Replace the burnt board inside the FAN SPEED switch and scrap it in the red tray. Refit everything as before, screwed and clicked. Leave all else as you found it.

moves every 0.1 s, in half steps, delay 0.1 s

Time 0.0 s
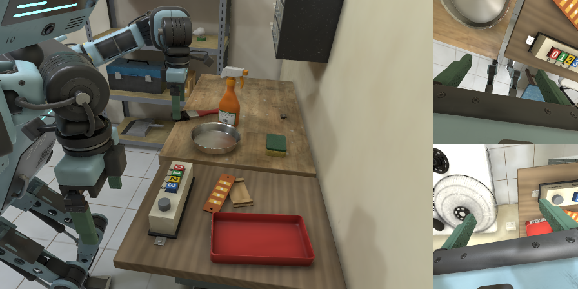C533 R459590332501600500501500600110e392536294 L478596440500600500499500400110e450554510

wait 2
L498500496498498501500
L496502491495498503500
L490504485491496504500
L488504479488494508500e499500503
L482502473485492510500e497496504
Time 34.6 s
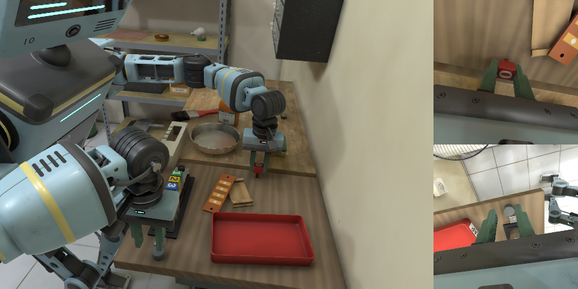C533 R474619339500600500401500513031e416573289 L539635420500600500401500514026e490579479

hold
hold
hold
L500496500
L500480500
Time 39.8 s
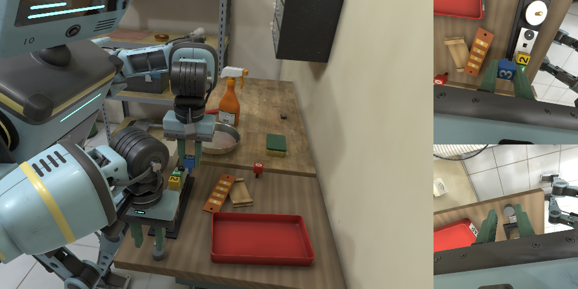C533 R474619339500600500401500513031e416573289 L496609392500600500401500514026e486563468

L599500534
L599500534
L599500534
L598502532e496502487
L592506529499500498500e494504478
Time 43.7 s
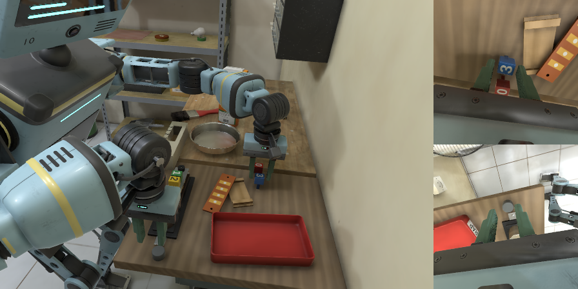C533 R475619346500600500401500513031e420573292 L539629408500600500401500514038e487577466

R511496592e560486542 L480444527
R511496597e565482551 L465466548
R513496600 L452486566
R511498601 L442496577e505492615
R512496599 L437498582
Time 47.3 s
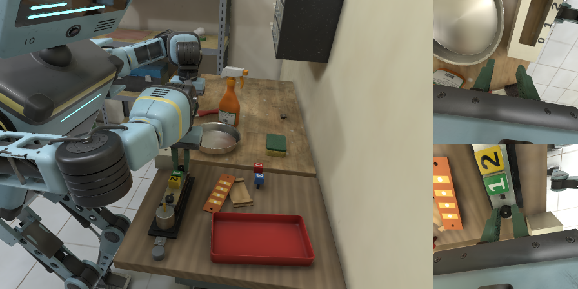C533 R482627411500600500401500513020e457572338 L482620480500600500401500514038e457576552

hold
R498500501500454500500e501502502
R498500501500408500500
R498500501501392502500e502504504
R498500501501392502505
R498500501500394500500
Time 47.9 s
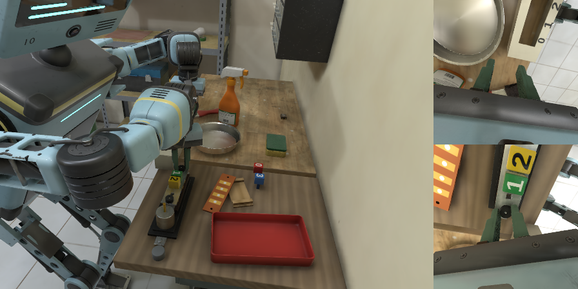C533 R482627411500600500408500460020e457572338 L482620480500600500401500514038e457576552

R498500501500396500500
R498500501501396502500e502504504
R498500501499396503500
R498500501500396500500
R497500499500398500500
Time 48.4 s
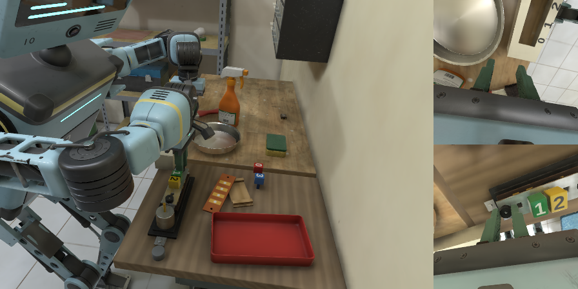C533 R482627411500600500493500400020e458575338 L482620480500600500401500514038e457576552

R497500499501398502500e501504502
R497500499499396503500
R497500499501396502500
R497500499501404502500
R497500499500440500500e500500500
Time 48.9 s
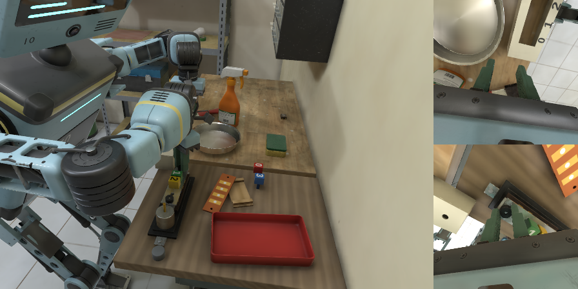C533 R482627411500600500573500431020e458577338 L482620480500600500401500514038e457576552

hold
hold
hold
R499500498498500501510
R499500498498500501509
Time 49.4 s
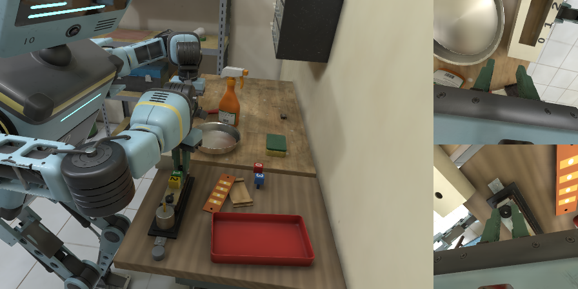C533 R482627411501600500589499454021e458577338 L482620480500600500401500514038e457576552

hold
hold
R500500500500526500500
R500500500500568500500
R500500500500598500500e499494498
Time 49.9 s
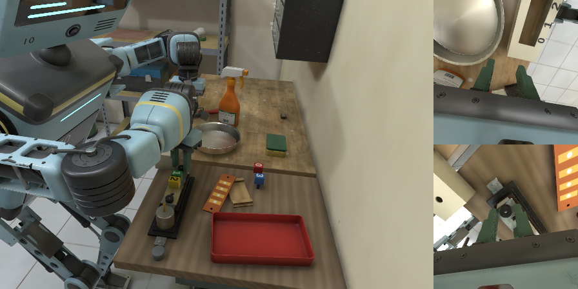C533 R482627411500600500581500441029e458577338 L482620480500600500401500514038e457576552

R500500500500608500500
R500500500499608498500
R500500500499608498500e499492498
R500500500500608500500 Le498496501
R500500500500608500500
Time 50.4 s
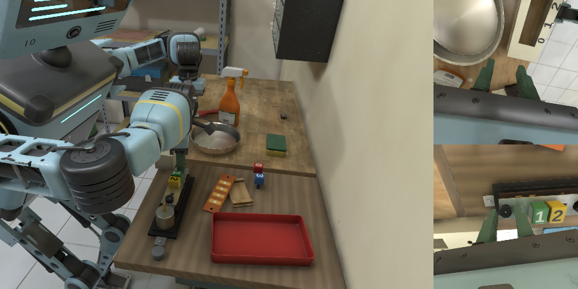C533 R482627411500600500482500402029e458575338 L481620480500600500401500514038e457577552

R500498500499608498500
R500502500500608500500e499496498
R500500500500608500500
R500500500500608500500e499486503
R500500500500608500500
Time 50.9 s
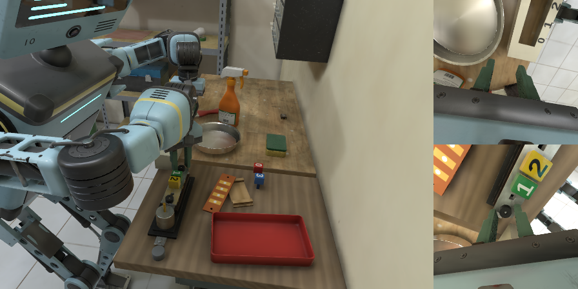C533 R482627411500600500407500464029e457572338 L482620480500600500401500514038e457576552

R500500500500608500500
R500502500500608500500e499492498
R500500500500608500500
R500498500498608501500
R500498500500608500500e498486501
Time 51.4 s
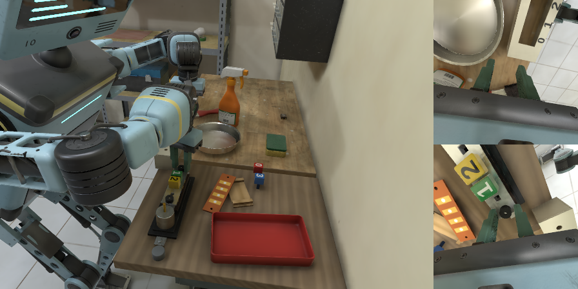C533 R482627411500600500421500561029e457570338 L482620480500600500401500514038e457577552

R500500500499608498500
R500500500499608498500e497486499
R500502500500608500500
R500500500500608500500e497482504
R500500500500608500500
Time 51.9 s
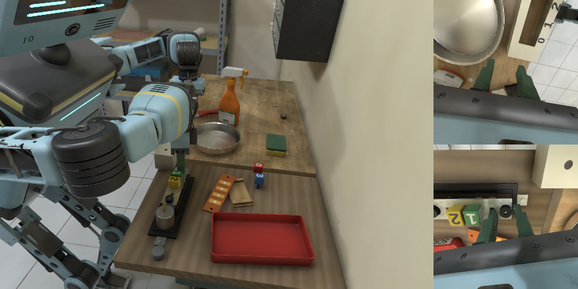C533 R482627411500600500511500599029e456566338 L482620480500600500401500514038e457576552

R500498500500608500500
R500498500500608500500e496482502
R502500499500608500500
R500500500500608500500
R500502500499608498500e495478504
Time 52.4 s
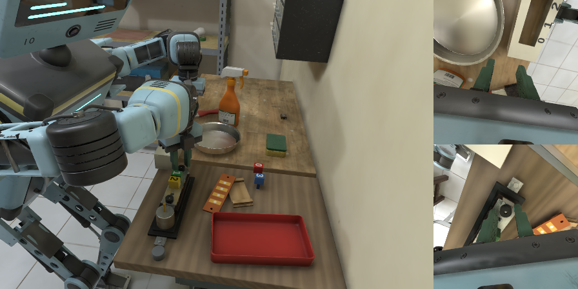C533 R482627411500600500591500542029e456562339 L482620480500600500401500514038e457576552

R500500500499584498500
R500498500500540500500
R500500500
hold
R500500500500500500487
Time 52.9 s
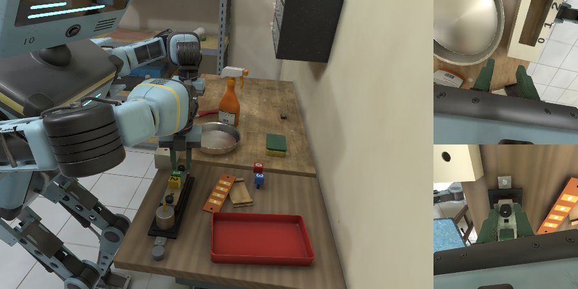C533 R482627411500600500600500504029e455559340 L482620480500600500401500514038e457576552

hold
hold
hold
R500500500500476500495
R500500500500432500500
R500500500500402500500
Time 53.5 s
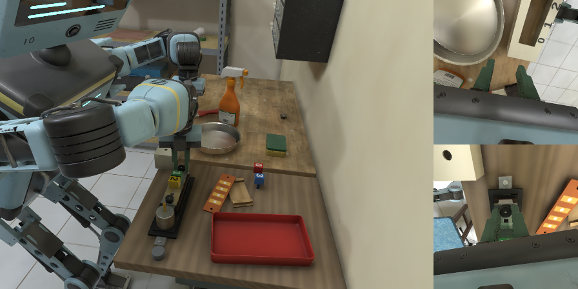C533 R482627411500600500598500519020e456561339 L482620480500600500401500514038e457576552

R500500500501392502500e504516498
R500500500501392502500
R500500500501392502500
R498500501500392500500e502516495
R498500501500392500500
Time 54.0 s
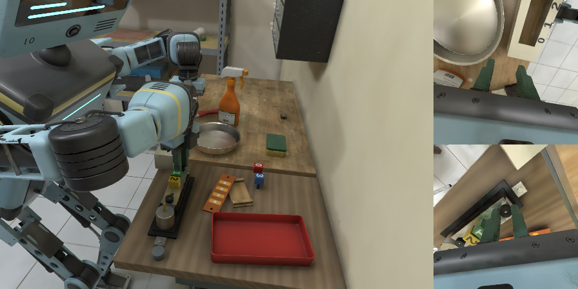C533 R482627411500600500545500589020e456565338 L482620480500600500401500514038e457576552

R498500501501392502500e503512501
R498500501501392502500
R497500499501392502500e501510497
R499500498501390502500
R499500498500390500500
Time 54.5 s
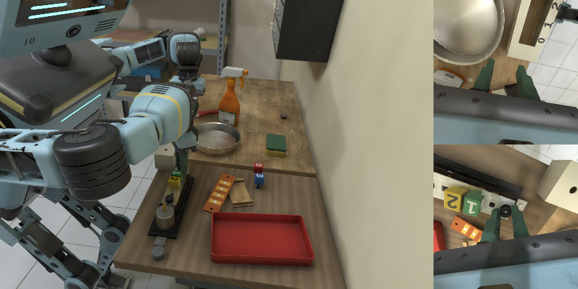C533 R482627411500600500439500579020e457569338 L482620480500600500401500514038e457576552

R499500498500392500500e501512497
R499500498501392502500
R499500498501392502500e502504504
R499500498500392500500
R499500498500392500500
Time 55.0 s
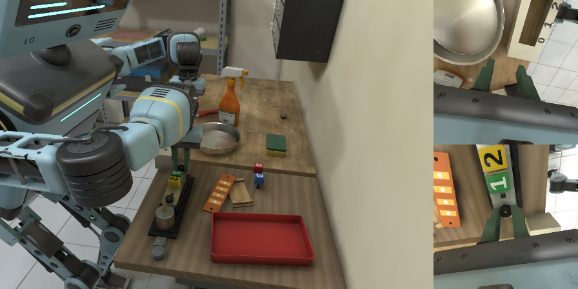C533 R482627411500600500400500498020e457572338 L482620480500600500401500514038e457576552

R499500498500392500500
R499500498500392500500e502504504
R500500500500392500500
R500500500500392500500
R500500500500392500500
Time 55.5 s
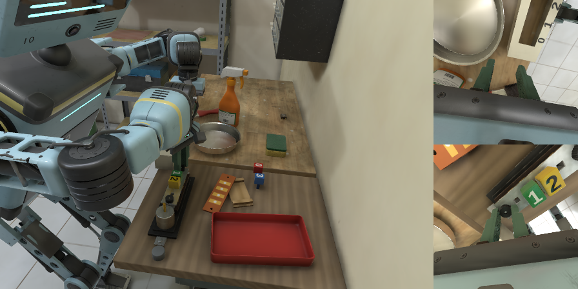C533 R482627411500600500459500409020e458575338 L482620480500600500401500514038e457576552

R500500500500392500500e501502502
R500500500500390500500
R500500500500390500500
R500500500500392500500e501502502
R500500500501392502500
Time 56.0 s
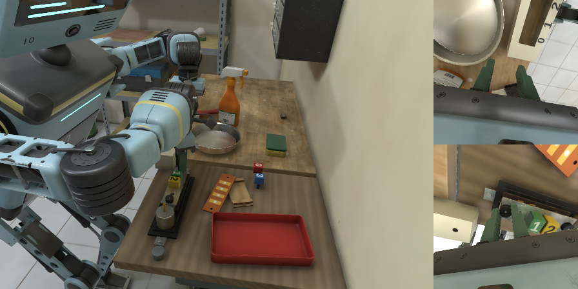C533 R482627411500600500557500418020e458576338 L482620480500600500401500514038e457576552

R500500500501416502500
R500500500500460500500
hold
hold
R500500500500500500510
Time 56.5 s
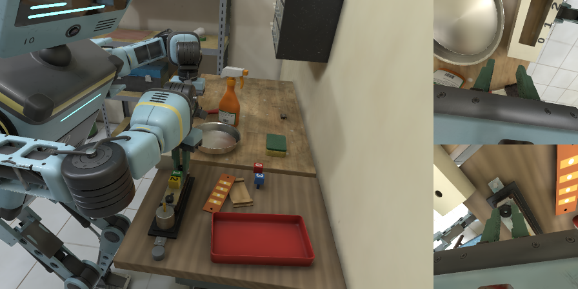C533 R482627411500600500589500454020e458577338 L482620480500600500401500514038e457576552

R500500500500500500509
hold
hold
R500500500500508500500
R500500500500546500500
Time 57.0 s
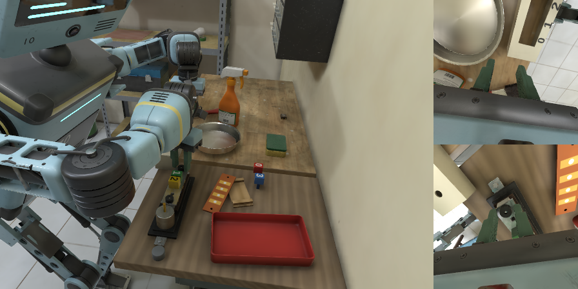C533 R482627411500600500588500453029e458577338 L482620480500600500401500514038e457576552

R500500500500586500500e499494498
R500500500500604500500
R500500500499608498500e499492498 L500500500
R500500500499610498500
R500500500500608500500e499488503
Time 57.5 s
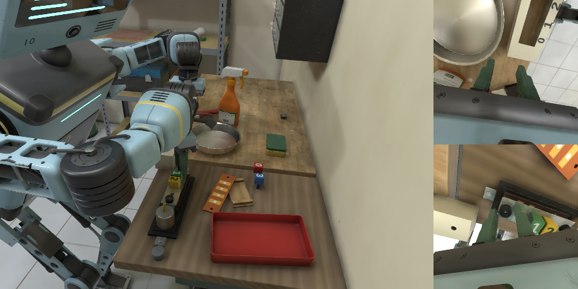C533 R482627411501600500524500403029e458576338 L482620480500600500401500514038e457577552

R500500500500608500500
R500500500500608500500
R500502500500608500500e500494500
R500498500500608500500
R500500500500608500500
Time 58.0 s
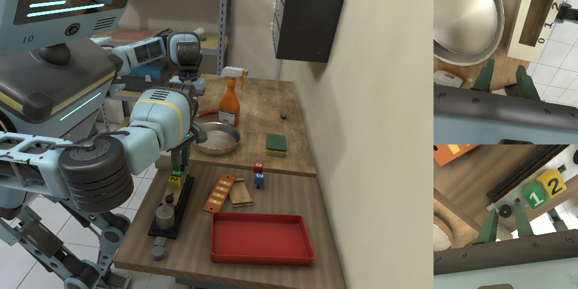C533 R482627411500600500429500429029e457574338 L482620480500600500401500514038e457576552

R500500500500608500500e500486504
R500500500498610501500
R500498500498610501500
R500500500499608498500e500488500
R500500500499608498500
